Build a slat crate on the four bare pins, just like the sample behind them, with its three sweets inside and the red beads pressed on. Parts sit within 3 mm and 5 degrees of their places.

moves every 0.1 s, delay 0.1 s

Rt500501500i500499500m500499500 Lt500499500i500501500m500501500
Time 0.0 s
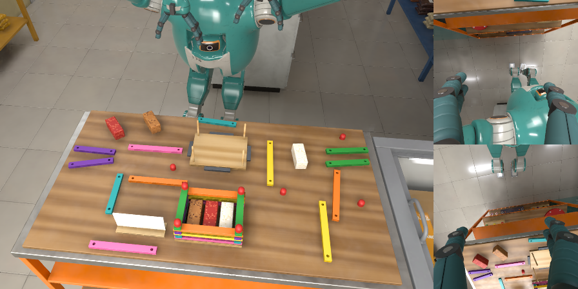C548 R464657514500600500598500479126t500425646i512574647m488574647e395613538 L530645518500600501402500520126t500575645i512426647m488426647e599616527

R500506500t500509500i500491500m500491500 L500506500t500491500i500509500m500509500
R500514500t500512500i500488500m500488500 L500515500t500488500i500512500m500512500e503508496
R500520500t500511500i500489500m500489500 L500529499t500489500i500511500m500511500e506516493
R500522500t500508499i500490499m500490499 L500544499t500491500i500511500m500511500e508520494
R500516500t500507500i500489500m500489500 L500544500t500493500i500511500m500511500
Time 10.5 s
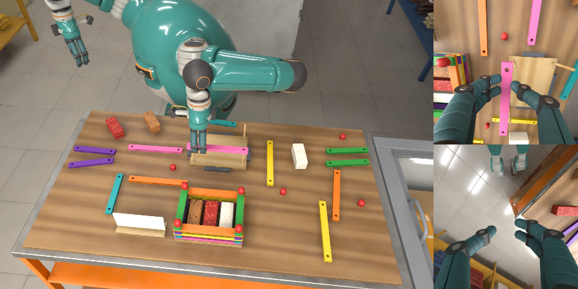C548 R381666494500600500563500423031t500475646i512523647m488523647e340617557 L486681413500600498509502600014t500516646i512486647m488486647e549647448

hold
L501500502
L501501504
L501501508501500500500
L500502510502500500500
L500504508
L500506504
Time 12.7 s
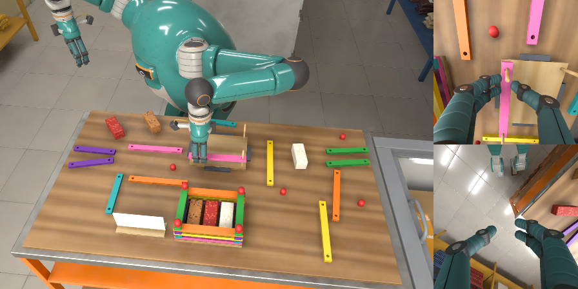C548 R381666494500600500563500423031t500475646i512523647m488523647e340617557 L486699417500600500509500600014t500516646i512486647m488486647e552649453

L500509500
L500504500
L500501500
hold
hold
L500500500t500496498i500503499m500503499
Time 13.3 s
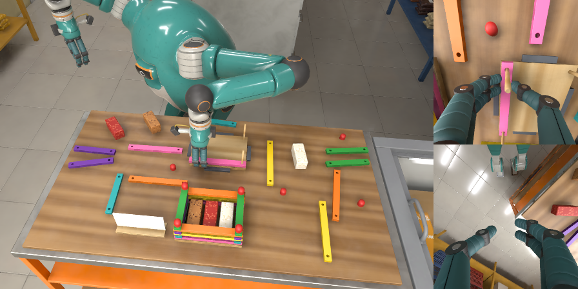C548 R381666494500600500563500423031t500475646i512523647m488523647e340617557 L486702417500600499509501600014t500517646i512486647m488486647e552649454

L500501500t500501500i500501500m500501500
Lt500502500i500498500m500498500
Lt500502500i500497500m500497500
Lt500503500i500496500m500496500
Lt500506500i500492500m500492500
hold
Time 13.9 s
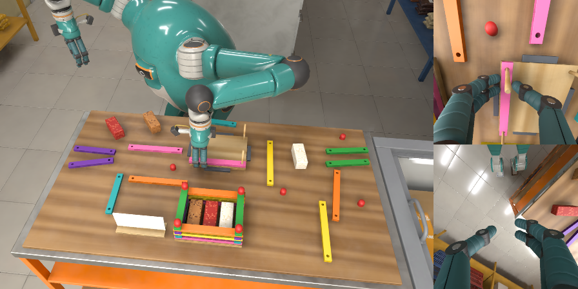C548 R381666494500600500563500423031t500475646i512523647m488523647e340617557 L486702417500600499509501600023t500521646i512481647m488481647e552649454

Li500495500m500495500
hold
hold
L495494501
L488486502e494500487
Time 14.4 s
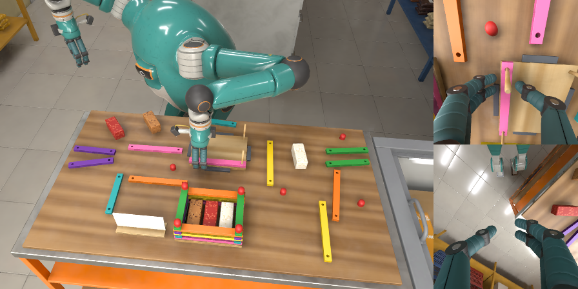C548 R381666494500600500563500423031t500475646i512523647m488523647e340617557 L485701417500600499509501600031t500525646i512476647m488476647e551648453

L475477503e485496474
L463469504e476490463
L455465506e467487456
L452464507
L453466507
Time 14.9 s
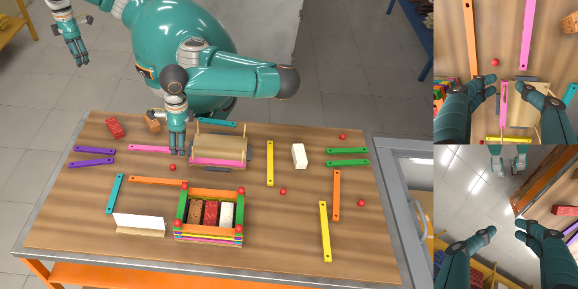C548 R381666494500600500563500423031t500475646i512523647m488523647e340616557 L465685420500600499509501600031t500525646i512476647m488476647e537643434

L458470506
L469478504
L480487503
L490495501
L497499500
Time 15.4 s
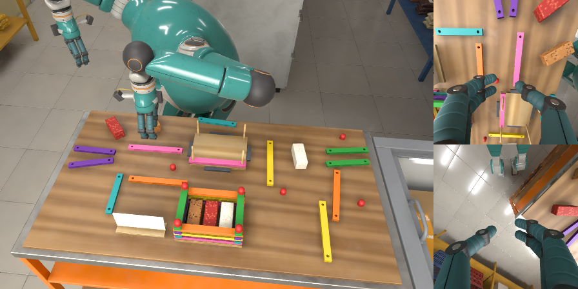C548 R381666494500600500563500423031t500475646i512523647m488523647e340616557 L450674422500600500509500600031t500525646i512476647m488476647e522638422

hold
hold
B499500501
B497504508
B492511520
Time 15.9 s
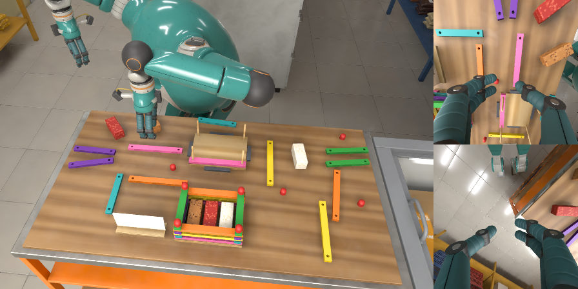C548 R381666494500600499564499423031t500475646i512523647m488523647e341617555 L452674422500600500508500600031t500525646i512476647m488476647e524638423

B486519534
B481525546
B477529554
B476531558
B476530558
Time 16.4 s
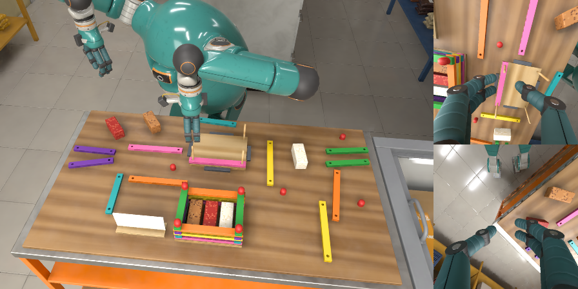C548 R409666478500600500576500435031t500475646i512523647m488523647e357617532 L490675419500600500491500600031t500525646i512476647m488476647e561638433

B478528554
B481523545
B487517533
L497499501500500500500 B492510519
B497505508
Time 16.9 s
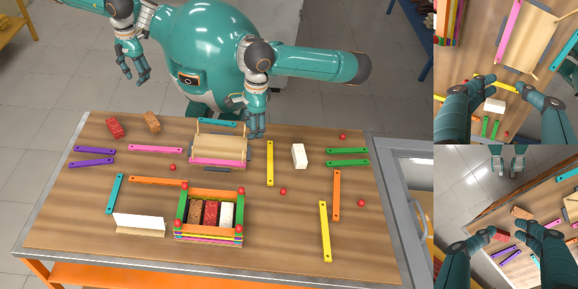C548 R434666469500600500585500447031t500475646i512523647m488523647e375616514 L523674423500600500476500597031t500525646i512476647m488476647e591638447

B499505509
B497511519
L502501499 B494519531
B491526540
B489531547
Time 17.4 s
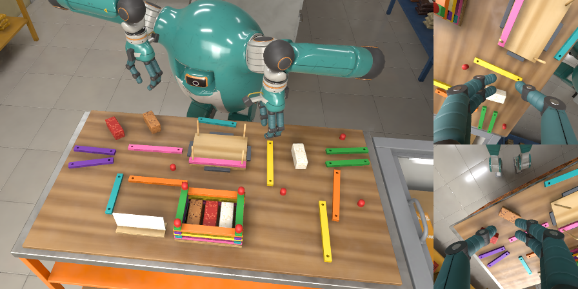C548 R448666462500600500589499455031t500475646i512523647m488523647e385617503 L541674424500600500468500595031t500525646i512476647m488476647e606638454

B489533551
B489533553
B489531550
B490528545
B492523538
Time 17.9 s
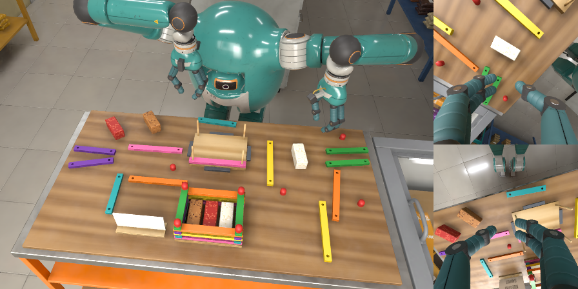C548 R482666453500600500596500472031t500475646i512523647m488523647e413617480 L580675433500600500451500587031t500525646i512476647m488476647e639638475

B494517528
B497510517
hold
hold
hold
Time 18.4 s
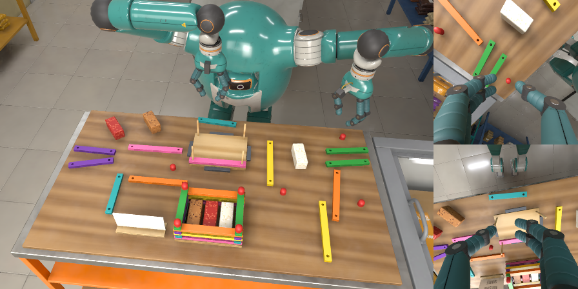C548 R492666451500600500598500478031t500475646i512523647m488523647e421616475 L591675437500600500446500584031t500525646i512476647m488476647e648638482

hold
hold
hold
hold
R494501498500499500500
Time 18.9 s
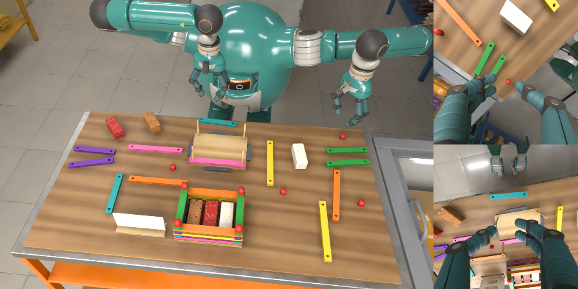C548 R492666451500600500598500478031t500475646i512523647m488523647e421617475 L591675437500600500446500584031t500525646i512476647m488476647e647638482

R487502495500497500500
R477508490500487500500
R469514487500476499500
R468516486500469499500
R471515488500465500500e480518506
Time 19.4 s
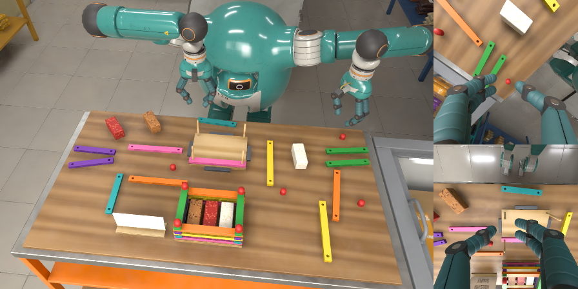C548 R479671446502600500600499509031t500475646i512523647m488523647e412625477 L591675437500600500446500584031t500525646i512476647m488476647e647638482

R473514488500464500500e483516506
R473514488500464500500e484517506
R472515488500464500500e485517506
R472515489500464500500e485517507
R473515489500464500500e487517506
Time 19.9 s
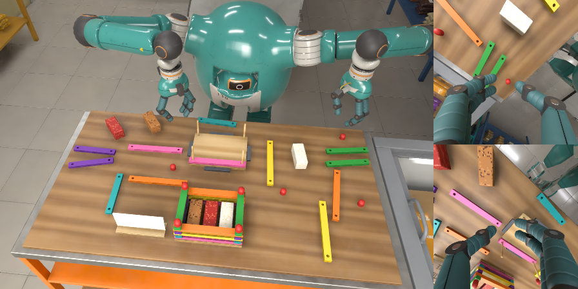C548 R464679439501600501572498569031t500475646i512523647m488523647e403634480 L591674437500600500446500584031t500525646i512476647m488476647e648638482

R474517489500464500500e489515506
R475518489500464500500e490514506
R475520489500466500500e490514506
R474527488500471500500e490516506
R475532489500478500500e491515506
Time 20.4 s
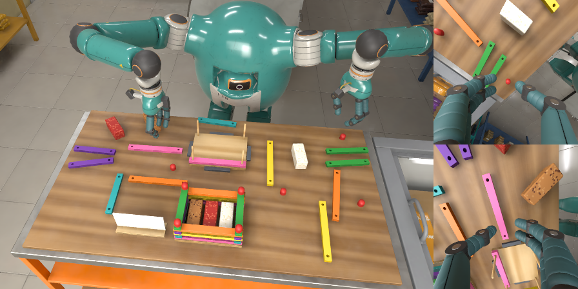C548 R450690433501600502518498598031t500475646i512523647m488523647e397642484 L591674437500600500446500584031t500525646i512476647m488476647e648638482

R484529493500488500500
R493520497
R498511500
R500503500
hold
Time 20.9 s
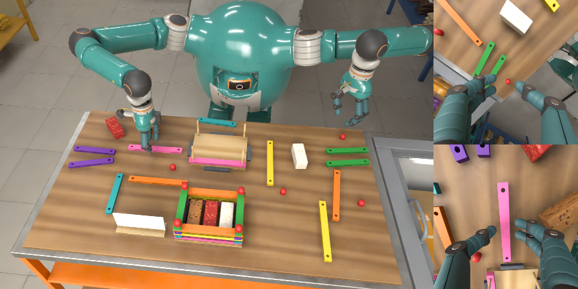C548 R445700431500600502508498600031t500475646i512523647m488523647e395647485 L591675437500600500446500584031t500525646i512476647m488476647e648638482

hold
R500500500
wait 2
R499505500t500505500i500494500m500494500
R498510499
R498511500t500505500
R500509500t500505500i500494500m500494500
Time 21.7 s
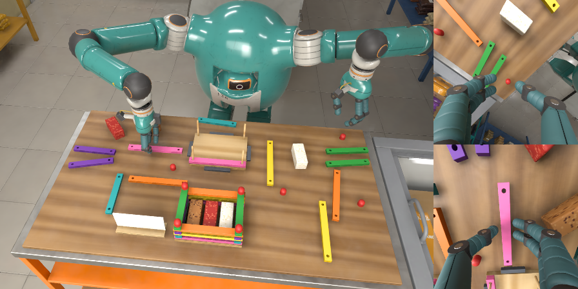C548 R445703431500600502508498600021t500480646i512518647m488518647e394648485 L591675437500600500446500584031t500525646i512476647m488476647e648638482

R500505500t500505500i500494500m500494500
Rt500505500i500494500m500494500
Rt500501500i500499500m500499500
Rt500504498i500497498m500497498
Rt500506497i500496498m500496498
hold
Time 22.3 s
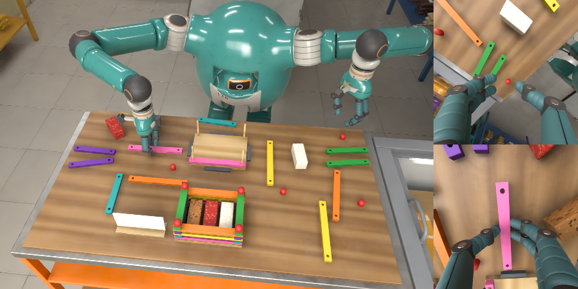C548 R445704431500600502508498600015t500483646i512515647m488515647e394649485 L591675437500600500446500584031t500525646i512476647m488476647e648638482

Rt500507498i500495498m500495498
Rt500506498
hold
hold
R500492500
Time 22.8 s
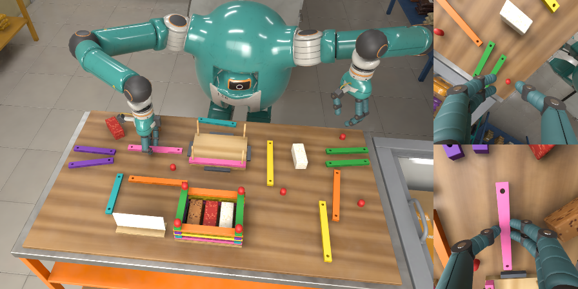C548 R445704431500600502508498600014t500483645i512514647m488514647e394649485 L591675437500600500446500584031t500525646i512476647m488476647e648638482

R502482500
R507468502
R516458505
R529458509e515480488
R542465513e520478484
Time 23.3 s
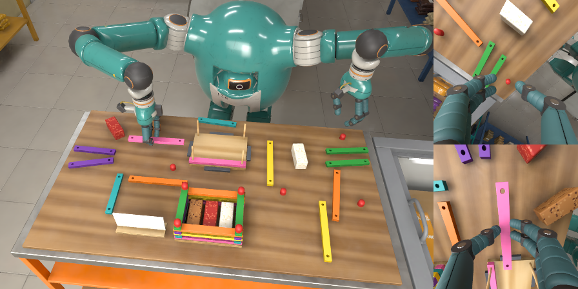C548 R449689433501600502508498600014t500483645i512514646m488514647e398642482 L591674437500600500446500584031t500525646i512476647m488476647e647638482

R551477516
R556488517
R557495518500501500500
R555498518
R552500516e535490478
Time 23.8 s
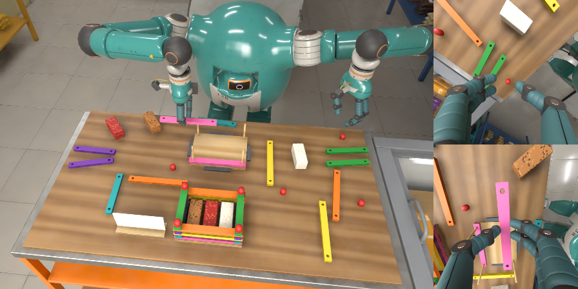C548 R478680442500600502509498600014t500483645i512514646m488514647e413635470 L591675437500600500446500584031t500525646i512476647m488476647e647638482

R548501515e535490481
R535501511
R522502507
R510502503
hold
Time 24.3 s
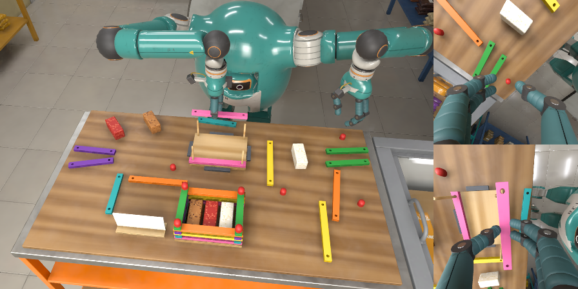C548 R498681448500600502509498600014t500483645i512514646m488514647e426632463 L591675437500600500446500584031t500525646i512476647m488476647e647638482

hold
hold
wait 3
R500500498
R500502495498501500500
R500504491496501500500
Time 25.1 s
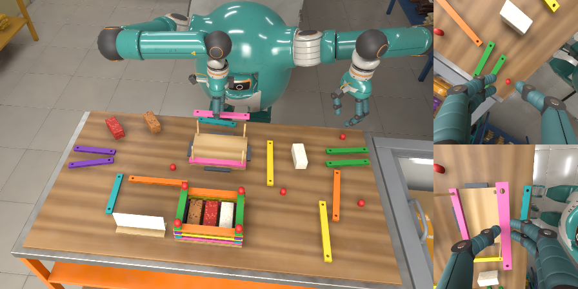C548 R498681447500600501509499600014t500483645i512514646m488514647e425633463 L591675437500600500446500584031t500525646i512476647m488476647e647638482

R499505490496501501500
R499506493497500501500
R500507498499500500500
R500506500
R500505500
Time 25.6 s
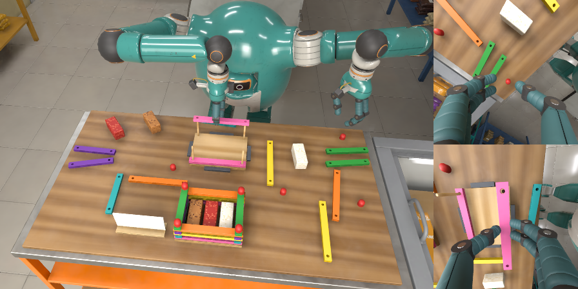C548 R497684444500600497510503599014t500483645i512514646m488514647e425634463 L591675437500600500446500584031t500525646i512476647m488476647e647638482

R500503500
hold
hold
R500506500
R500513500
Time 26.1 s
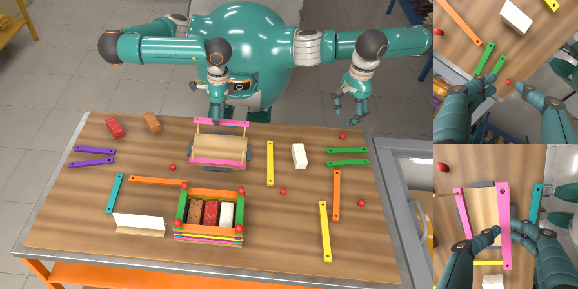C548 R498686444500600497510503599014t500483645i512514646m488514647e425635462 L591674437500600500446500584031t500525646i512476647m488476647e647638482

R500520500
R500525500e498511497
R500526500e499511497
R500523500e498509498
R501517500
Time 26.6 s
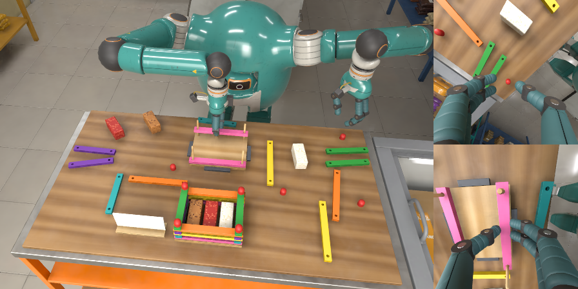C548 R497699444500600497510503599014t500483645i512514646m488514647e425641461 L591675437500600500446500584031t500525646i512476647m488476647e647638482

R500509500
R500503500
R500501500
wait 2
R500500500t500505498i500497499m500497499
Rt500502500i500499500m500499500
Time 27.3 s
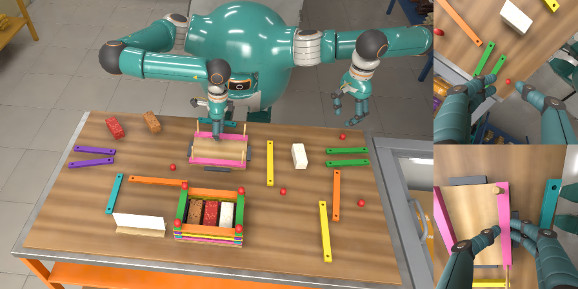C548 R498701444500600497510503599014t500483645i512514646m488514647e425642460 L591675437500600500446500584031t500525646i512476647m488476647e647638482

R500501500t500499500i500501500m500501500
Rt500498500i500502500m500502500
R500500500t500497500i500503500m500503500
Rt500496500i500504500m500504500
Rt500494500i500507500m500507500
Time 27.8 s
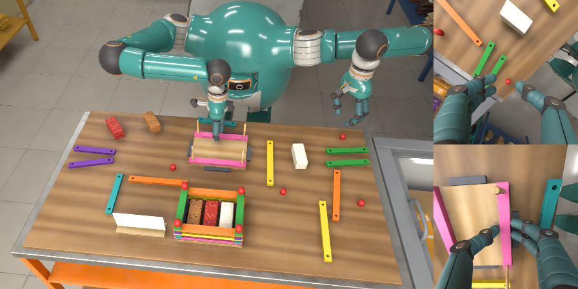C548 R498701444500600497510503599020t500480646i512517647m488517647e425642460 L591675437500600500446500584031t500525646i512476647m488476647e647638482

hold
hold
hold
R500492500
R498481499
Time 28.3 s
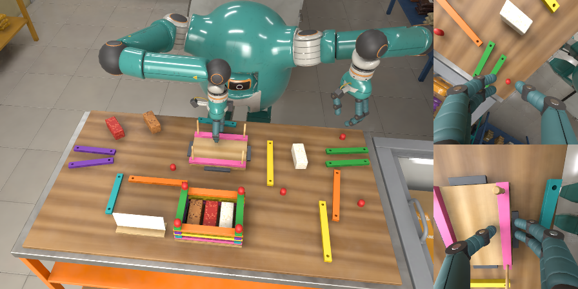C548 R498700444500600497510503599031t500475646i512523647m488523647e425642461 L591675437500600500446500584031t500525646i512476647m488476647e647638482

R492467494500502500500
R483458487500505500500
R470462477500513500500
R459474469501522500500e482490515
R452487464501529500500e479495516
